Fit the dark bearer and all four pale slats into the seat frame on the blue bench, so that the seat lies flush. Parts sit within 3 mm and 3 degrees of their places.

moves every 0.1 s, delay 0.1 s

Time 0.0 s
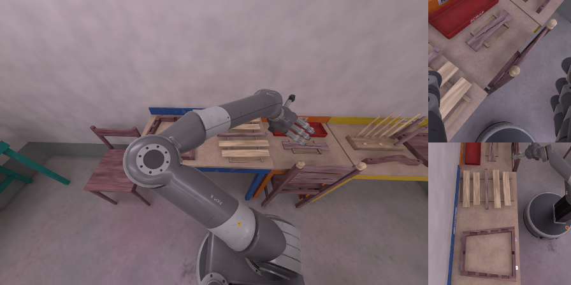C550 R585619370566571526554480419152t500408676i530590678m500590678r470590678e462564291

hold
B502500504
B508500513
B516500526
B524501539
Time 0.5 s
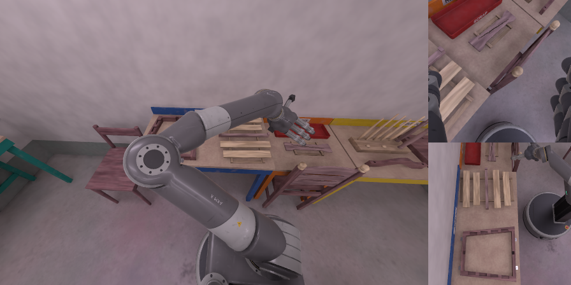C550 R585619371566571527554480419152t500408676i530590678m500590678r470590678e462564291

B530501551
R498500501 B535502559
B539502566
B543503571
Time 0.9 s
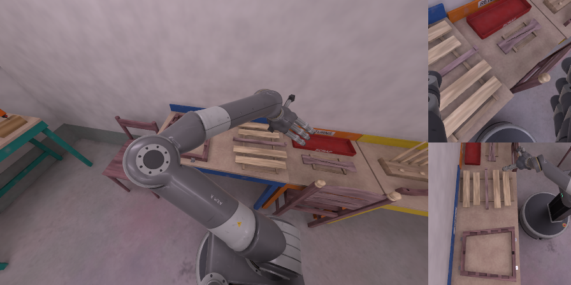C550 R584619371566571527555480419152t500408676i530590678m500590678r470590678e463564291

B544503573
B544503573
B542503570
B540503566
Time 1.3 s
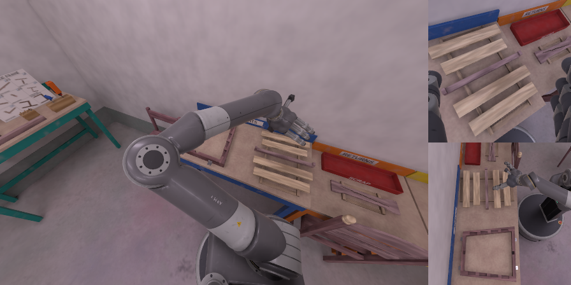C550 R585619371566571526554480419152t500408676i530590678m500590678r470590678e463564291

B536502558
B530502547
B523501538
B515501526
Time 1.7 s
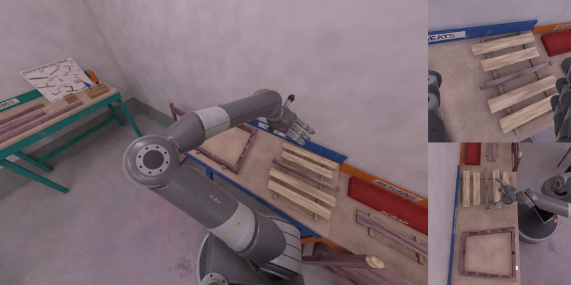C550 R584619371566571526554480418152t500408676i530590678m500590678r470590678e462564291

R501500499 B507501513
R502500498
hold
hold
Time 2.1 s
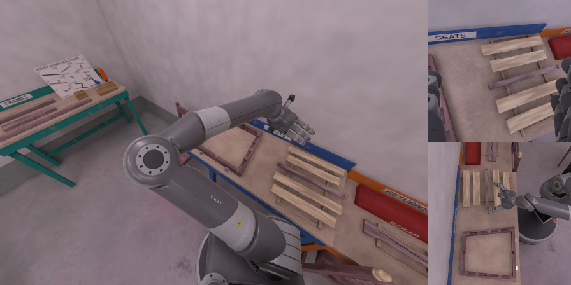C550 R585619370566571526554480418152t500408676i530590678m500590678r470590678e462564291

hold
R505506500497499500500t500505500i500495500m500495500r500495500 B500500500
R511513499494499500500t500512500i500488500m500488500r500488500
R518521498490498501500
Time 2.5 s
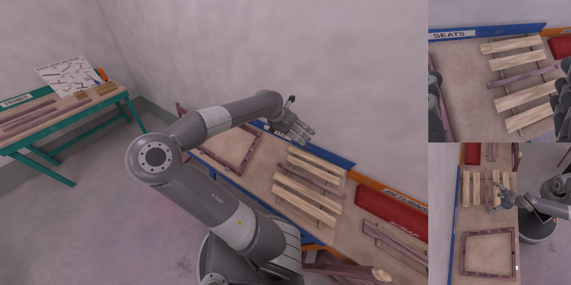C550 R586620370566571525555478419152t500409676i530589678m500589678r470589678e463564292

R521527496487497502500t500510499i500490499m500490499r500490499
R524531493485496503500t500508499i500489499m500489499r500490499
R526534491484495504500t500507500i500489500m500489500r500489500
R525534489484495504500t500506500i500488500m500488500r500488500
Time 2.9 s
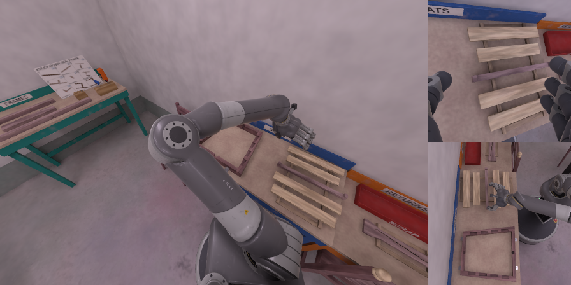C550 R594632368563577514559465427129t500422676i530574678m500574678r470574678e471561303

R524534488484494505500t500507500i500487500m500487500r500487500
R522532486484493506500t500507500i500488500m500488500r500488500
R521529486485493507500t500508499i500488500m500488500r500488500
R519525485486493508500t500509499i500488500m500488500r500488500
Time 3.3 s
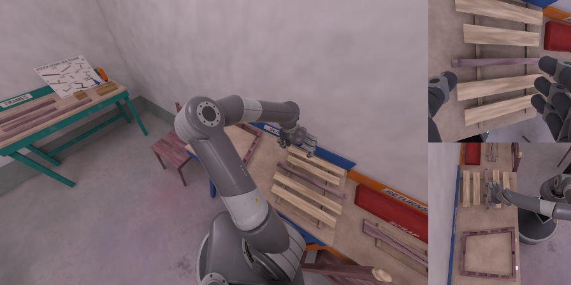C550 R605647362556583499568453443106t500429676i530559678m500559678r470559678e486558315

R517521484487492509500t500510499i500488500m500488500r500488500
R515517483488492510500t500510500i500488500m500488500r500488500
R514513484489491510500t500511500i500490500m500490500r500489500
R512510485489490511500t500511500i500495500m500495500r500495500
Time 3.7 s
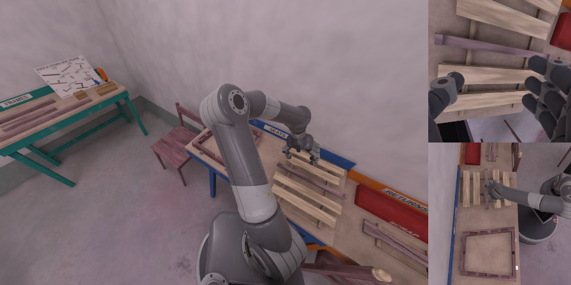C550 R613658354544589486582454465080t500440676i530544678m500544678r470544678e502554323

R511507485490490511500t500511500i500496500m500496500r500496500
R511504486492490511500t500512500
R509504486493489512500t500502500i500499500m500499500r500499500
R508503488494488512500t500506499i500495499m500495499r500495499
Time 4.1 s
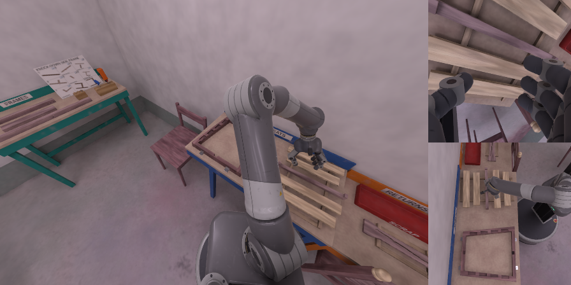C550 R618661347531593479593466485063t500453676i530539678m500539678r470539678e517550325

R508503489495488512500t500503500i500499500m500499500r500499500
R507503490496488512500t500505500
R507503492497487512500t500505500
R508503493498486511500t500506500i500497500m500497500r500497500
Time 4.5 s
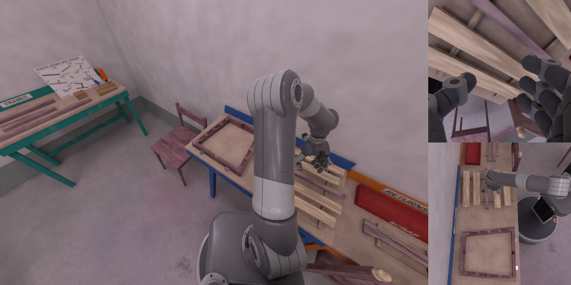C550 R621663343517596477598483506058t500457675i530537678m500537678r470538678e530546323

R509503495500486511500t500502500i500501500m500501500r500501500
R509504496501486511500r500501500
R510505498502485510500
R512506499503485508500
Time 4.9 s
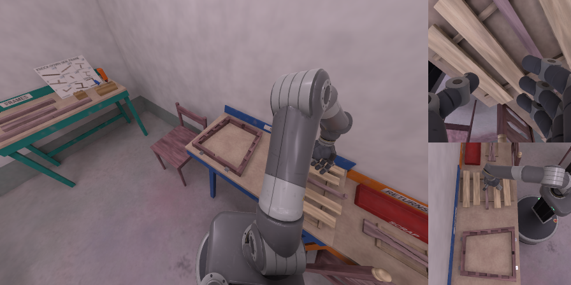C550 R624664341507597479597498525054t500460676i530537678m500537678r470537678e543544321

R514507500504485507500
R516508501505484507500
R518510501505484506500
R520513501506484504500
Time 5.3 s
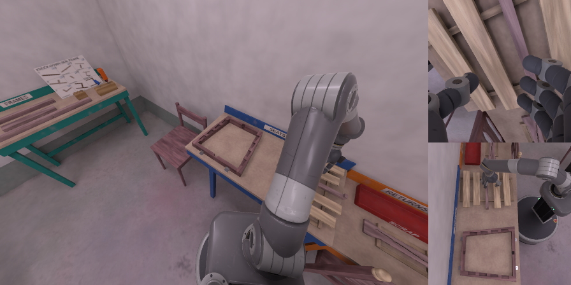C550 R631668341499599486586508551055t500459676i530538678m500538678r470538678e555544318

R522516501507483502500
R524518500507483501500
R525520499507485500500
R523520499506487499500
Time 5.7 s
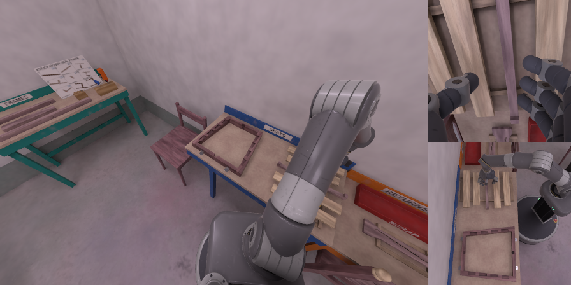C550 R641676341498600495570505571056t500459676i530538678m500538678r470538678e567546316

R519518499505489498500
R514515498503493498500
R509512498502496499500
R505506500
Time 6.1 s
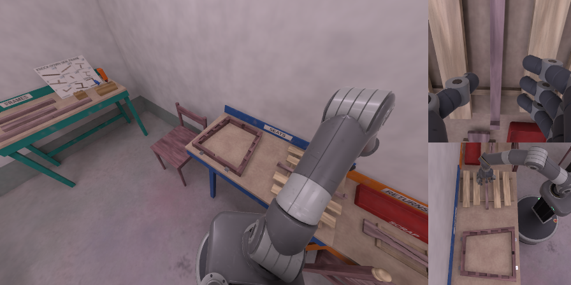C550 R649683341500600500559499581056t500459676i530538678m500538678r470538678e576550315

R501501500501499499500
hold
hold
R497506498t500504500i500496500m500496500r500496500
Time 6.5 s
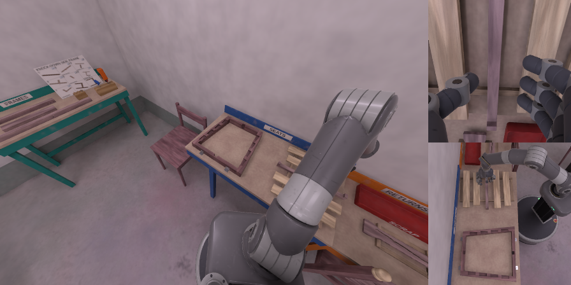C550 R649684341501600502558498582056t500459676i530538678m500538678r470538678e578551315

R495514497t500510500i500495500m500495500r500495500
R495522497
R498527498t500504500i500495500m500495500r500495500
R499527499t500503500i500495500m500495500r500495500
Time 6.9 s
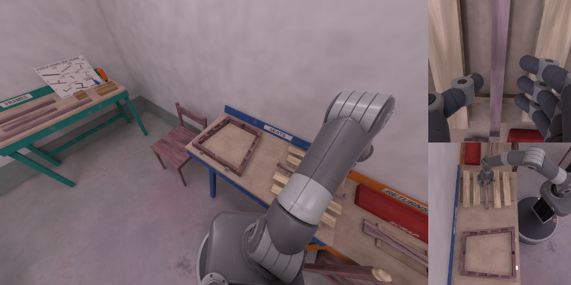C550 R648692340501600501558498582043t500467676i530534678m500534678r470534678e579553316

R500524500500499500500i500495500m500495500r500495500
R500518500t500505500i500499500m500499500r500499500
R500513500500500500500t500501500i500498500m500498500r500499500
R500506500t500504499i500497499m500497499r500498499
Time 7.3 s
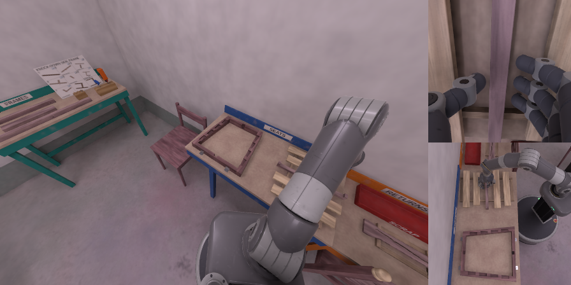C550 R647701340501600501557499582036t500470675i530530678m500530678r470529678e584558318

R500502500t500499500i500499500m500499500r500499500
hold
Rt500502501i500497501m500497501r500497501
Rt500511500i500489500m500489500r500489500
Rt500511500i500488500m500488500r500488500
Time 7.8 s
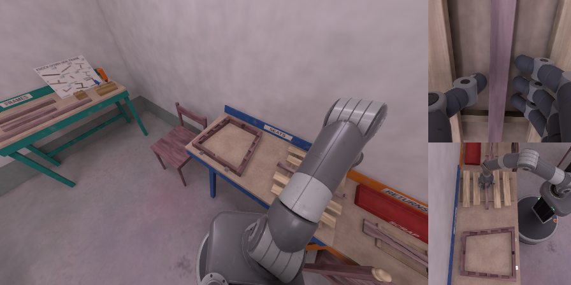C550 R647702340501600501557499582033t500471676i530527678m500527678r470527678e584559319

Rt500505500i500497500m500497500r500496500
Rt500504498i500499499m500499499r500500499
Rt500514494i500495497m500495497r500496497
Rt500522489i500489495m500489495r500490495
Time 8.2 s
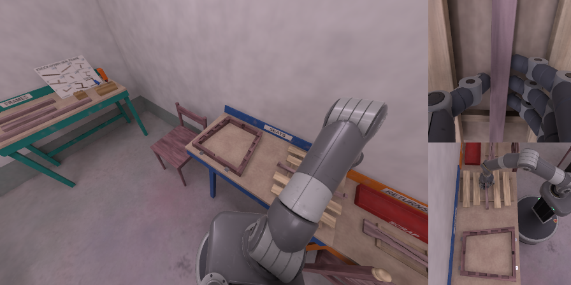C550 R647702340501600501557498582021t500477676i530521678m500521678r470522678e584559319

Rt500520491r500489496
Rt500521491i500487496m500487496r500487496
hold
hold
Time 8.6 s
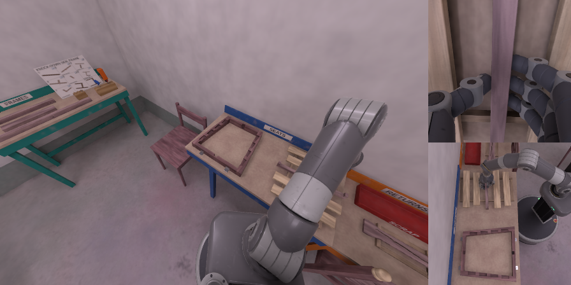C550 R647702340501600501557498582018t500479674i530521677m500521677r470521677e584559319

R500491500e494495500
R499481500e490490498
R496470502500496500500
R491464506499492500500
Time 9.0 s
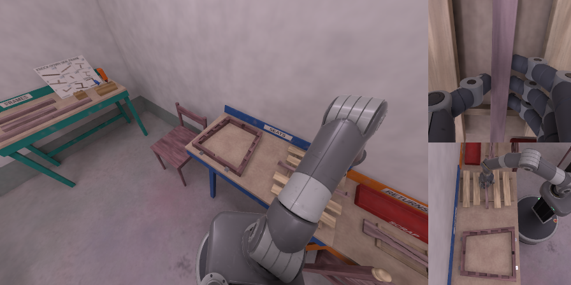C550 R647697340501600501557498582018t500479674i530520678m500520678r470520677e582557318

R480470515498489500500
R467481525498486500500
R460492531498485501500
R458497532498485501500
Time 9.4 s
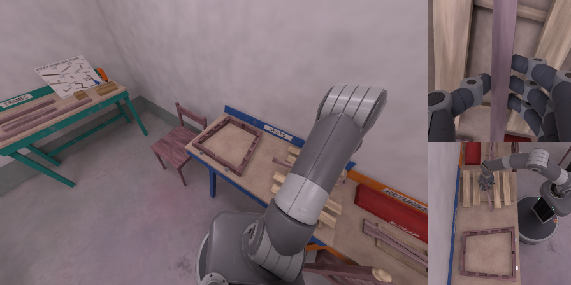C550 R637686348502600500540500591018t500479674i530520678m500520678r470520677e573549316

R458500531498485500500
R458500531498486500500
R458500531498486501500
R459500531498485501500
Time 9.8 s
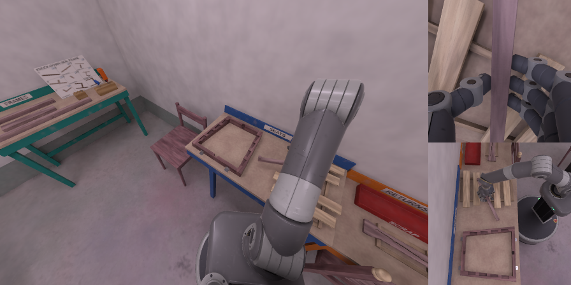C550 R618686362502600497519503598018t500479674i530520678m500520678r470520677e563548320

R459499531498485501500e477503510
R458499532499485500500
R458500532499486500500
R458500530498486501500
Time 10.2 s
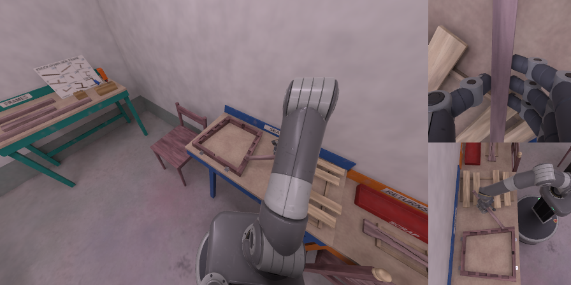C550 R602685374502600495499505600018t500479674i530520678m500520678r470520677e553549324

R459500531498485501500
R458500531499485500500
R459500531499486500500
R458500531499485500500
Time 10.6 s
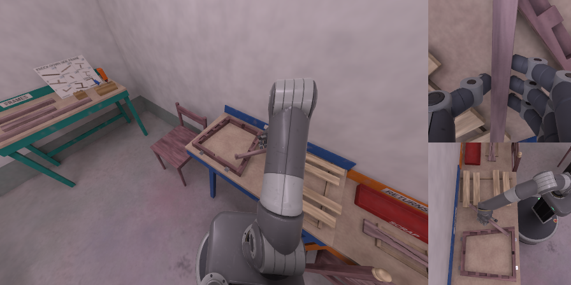C550 R581686390504600492474508596018t500479674i530520678m500520678r470520677e544552329

R459499531499485500500
R458499531498485501500
R458499531498486501500
R459501531499486500500
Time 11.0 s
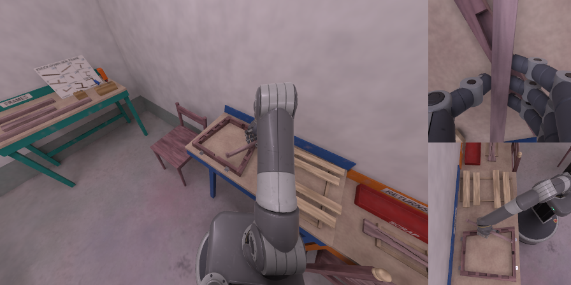C550 R563685404505599490452511587018t500479674i530520678m500520678r470520677e537557334

R459500531499485500500
R458499530499485500500
R460500530499486500500e481524513
R461502529499487501500
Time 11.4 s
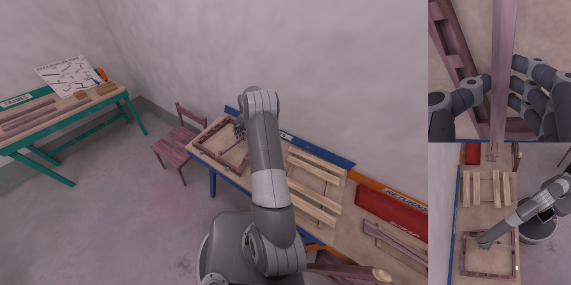C550 R544685418508599490434513574018t500479674i530520678m500520678r470520677e530566340

R468506524499488501500
R477510517499490500500
R487512510500494500500
R494512504500497501500
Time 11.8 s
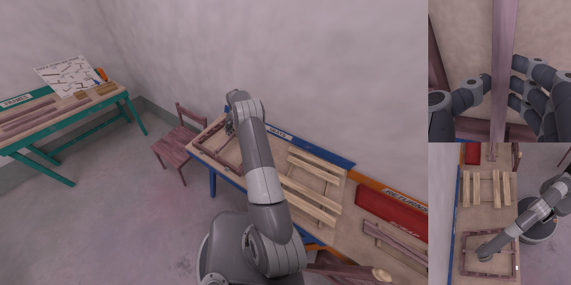C550 R532689427510599489423515562018t500479674i530520678m500520678r470520677e524578345

R499507501
hold
R500499500501500500500
hold
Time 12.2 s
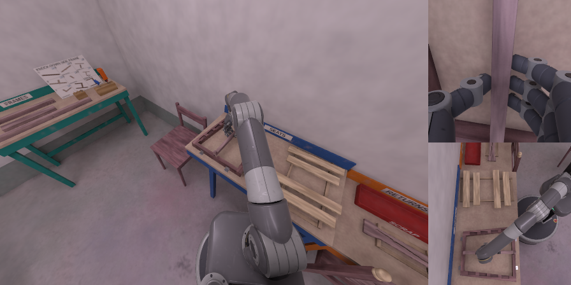C550 R531692428509599489421514560018t500479674i530520678m500520678r470520677e524581346

hold
hold
R501502501
R502503502499500500500
R502504502
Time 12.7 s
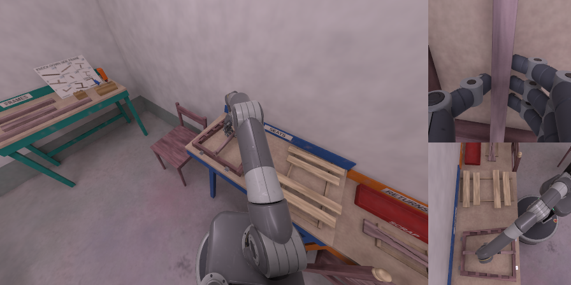C550 R531692428509599490421514560018t500479674i530520678m500520678r470520677e524581347

R501504501
R501504500t500520492i500486495m500487495r500488496
R502503502500500499500
R502502503501500499500
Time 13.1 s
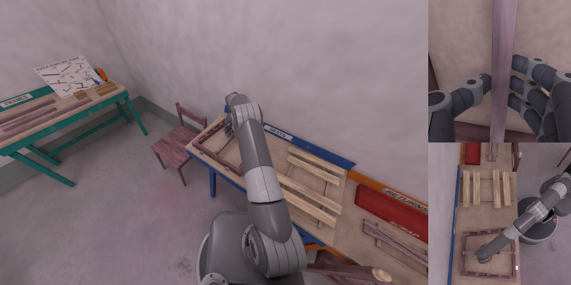C550 R532694429509599489421514560018t500479674i530520678m500520678r470520677e524583348

R500502502502500499500
R500501501503500500500
R500501501504500503500
R500501500505500507500
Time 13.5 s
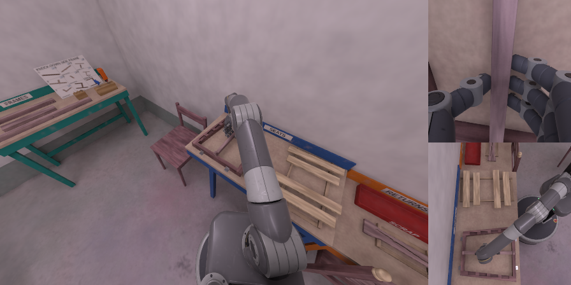C550 R532695430510599491422514561018t500479675i530520678m500520677r470520677e524583347

R502503499507500510500
R502504499508500510500
R502504499505500506500
R501505499
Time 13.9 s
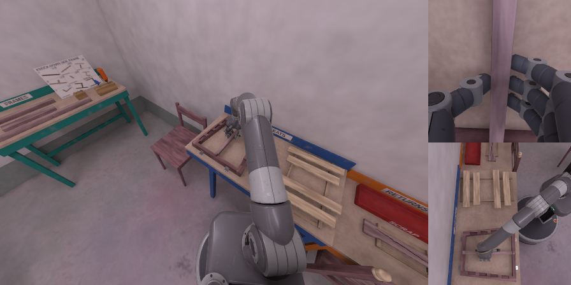C550 R532697430498600501421498562018t500478675i530520678m500520677r470520677e530576345

R500506500500500501500
R500506500
R500505499
R500505499
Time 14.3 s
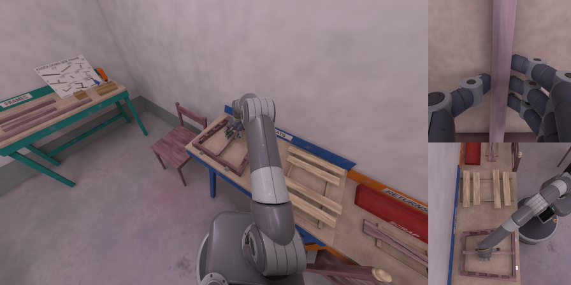C550 R532699429496600503421496562018t500478675i530520678m500520677r470520677e532576345

R500505500
R500505500
R500505499
R500505499
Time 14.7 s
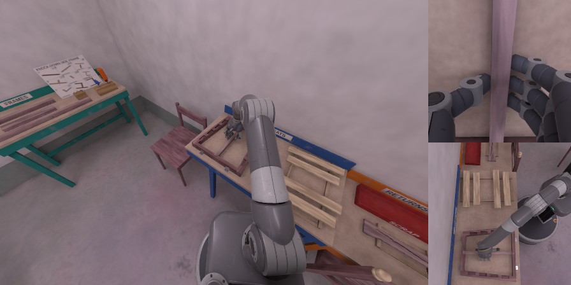C550 R532701429496600502421495562018t500478675i530520678m500520677r470520677e532577346

R500504500
R500502500
hold
hold
Rt500513495i500492497m500492497r500493498
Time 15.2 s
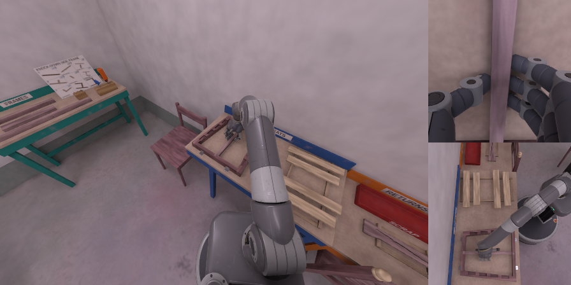C550 R532703429496600502421495562018t500479675i530520678m500520677r470520677e532578346

R500501500t500502500i500499500m500499500r500499500
Rt500499500i500501500m500501500r500501500
Rt500498500i500502500m500502500r500502500
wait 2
R500490500t500497500i500503500m500503500r500503500
R500480500502501500500t500486500i500513500m500512500r500512500
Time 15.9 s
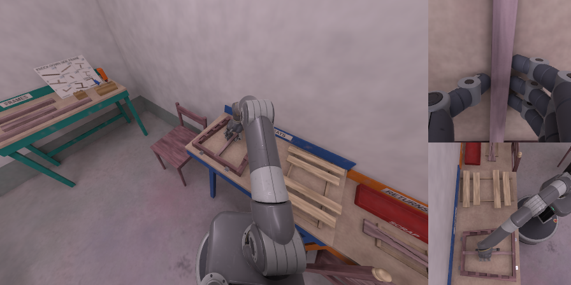C550 R532703429496600502421496562023t500476675i530522678m500522678r470522678e532578346

R500470501506503499500t500481500i500518500m500518500r500518500
R501466500511506498500
R506465498514508499500t500490500i500509500
R512468494516509500500m500504500r500504500
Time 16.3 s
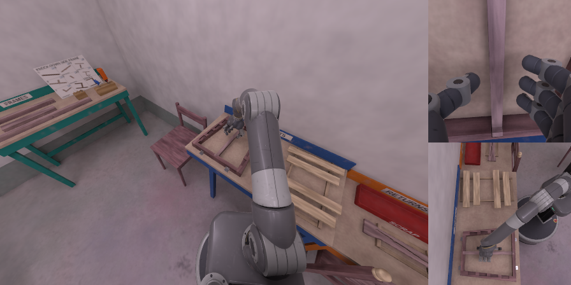C550 R532690430498599515425489566056t500459675i530539678m500539678r470539678e531567340

R520477490516510500500
R524488486516510500500
R527494485516509501500
R529495485516509502500
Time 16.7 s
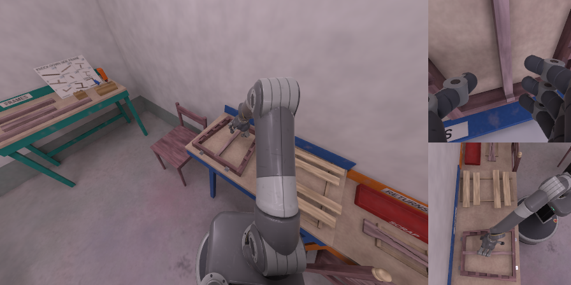C550 R542681425502592539436471571060t500457675i530541678m500541678r470541678e533551328

R532495485516509502500
R533496485516509502500
R536497484516510503500
R539497482515510504500e545497486
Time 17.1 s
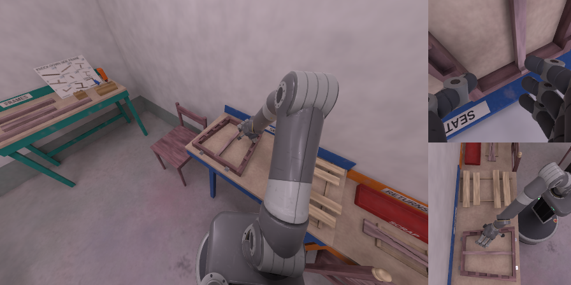C550 R556679419506580559448452570061t500457675i530541678m500541678r470541678e545544321

R542497478514510505500e543499486
R544498475513511506500e543501485
R545499472511511507500e541502483
R545500470509510507500e538502481
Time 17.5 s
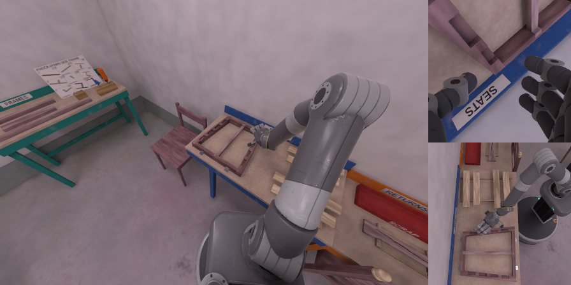C550 R575678409512567573464434566061t500457675i530541678m500541678r470541678e564543314

R543500467506509506500e533501478
R541501465503509506500
R539501463500510506500
R538502461498510507500
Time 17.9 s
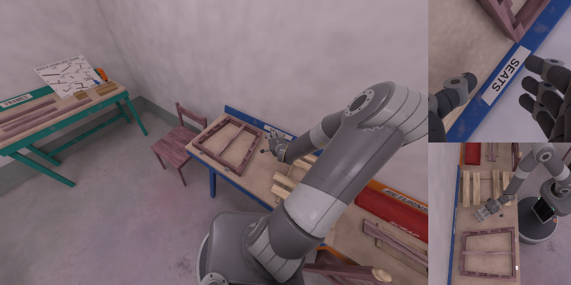C550 R593677393517563576480426565061t500457675i530541678m500541678r470541678e579543304

R535502460497510507500
R534502458495510507500
R531502457493510507500
R529503455491510507500
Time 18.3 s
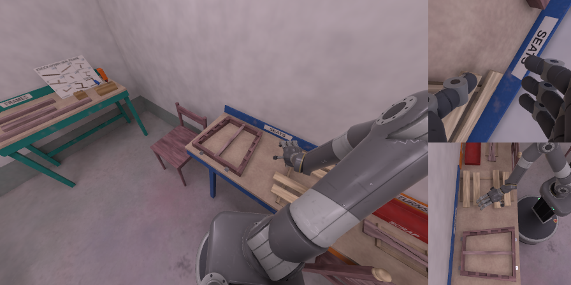C550 R609678375521569569499429571061t500457675i530541678m500541678r470541678e584540292

R528504455489510508500
R527503455488510508500
R524504456487510508500
R522505457487510509500
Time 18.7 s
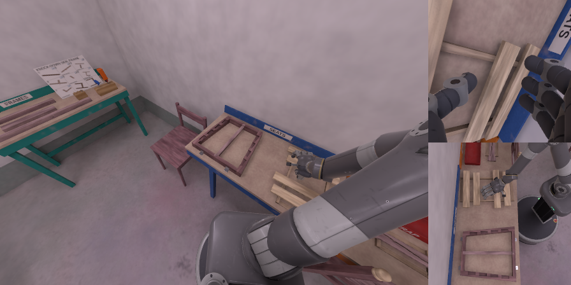C550 R621680354521581554518442580061t500457675i530541678m500541678r470541678e585536279

R520505460486510509500
R520505462486510509500
R517506466486510509500
R517507468486510509500
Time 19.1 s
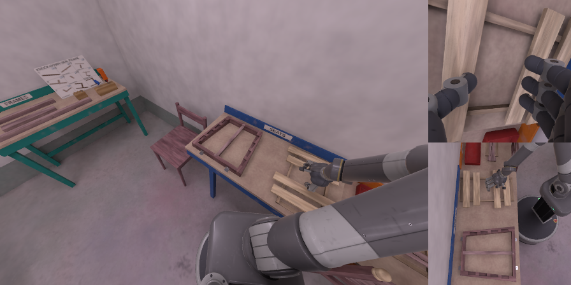C550 R629683336516593533538463585061t500457675i530541678m500541678r470541678e589536267

R517509471486509508500e509507506
R517511473486508508500
R514513480488507507500
R512516485490506505500
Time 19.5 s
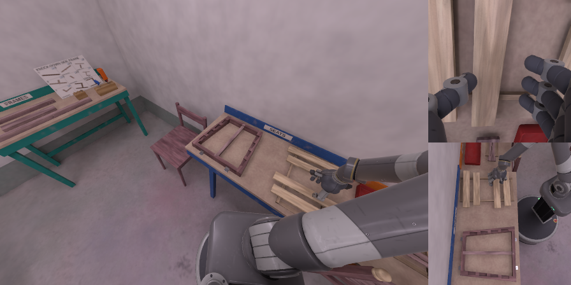C550 R637687322506599512553486584061t500457675i530541678m500541678r470541678e594539267

R508516491493504503500
R503514497496502502500
R501508499
hold
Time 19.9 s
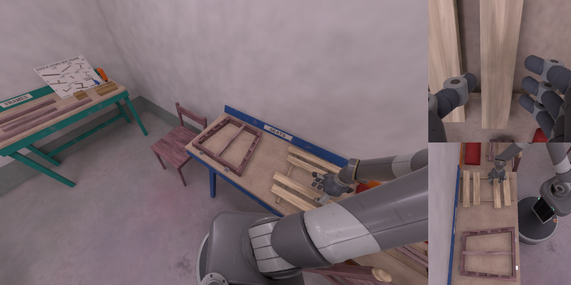C550 R639694319502600503558497582061t500457675i530541678m500541678r470541678e600545271

hold
hold
R499505500
R499511500
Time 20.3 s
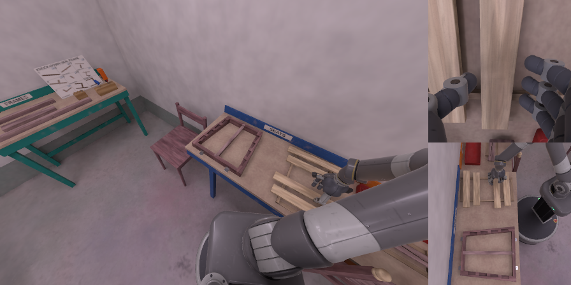C550 R639694319502600503557496582061t500457675i530541678m500541678r470541678e600545272

R499515500
R500516500500500499500
R500513500
R500509501
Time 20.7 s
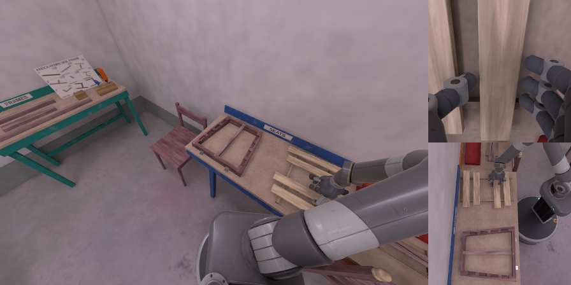C550 R639701319502600503557496582061t500457675i530541678m500541678r470541678e603548275

R500505500
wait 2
Rt500504500i500496500m500496500r500496500
Rt500507500i500495500m500494500r500494500
Rt500506500i500497500m500497500r500497500
